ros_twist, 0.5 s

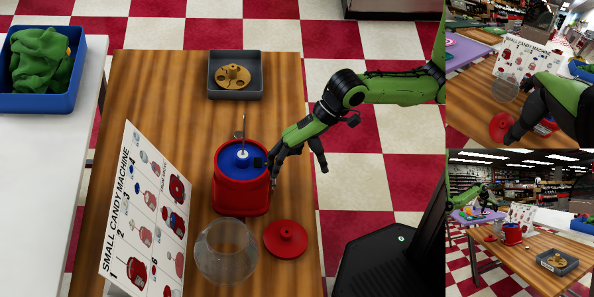R 452 -119 256, 9 32 -94, 93 -36 -3, 96, tips 15 -12 123, 24 106 124, 6 106 125, -10 40 66. Base. Camera 991 616 1406, -27 -58 -77, -91 41 1

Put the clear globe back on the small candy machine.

twist: {linear: {x: 0.151, y: 0.082, z: -0.031}, angular: {x: -0.27, y: 0.03, z: 0.62}}
gripper: {position: 0.096}
thumb: {thumb_x: 0.000, thumb_y: 0.000, thumb_z: 0.000}
index: {index_x: 0.000, index_y: 0.000, index_z: 0.000}
middle: {middle_x: 0.000, middle_y: 0.000, middle_z: 0.000}
ring: {ring_x: 0.000, ring_y: 0.000, ring_z: 0.000}
cmd_vel: {linear: {x: 0.000, y: 0.000}, angular: {z: 0.000}}
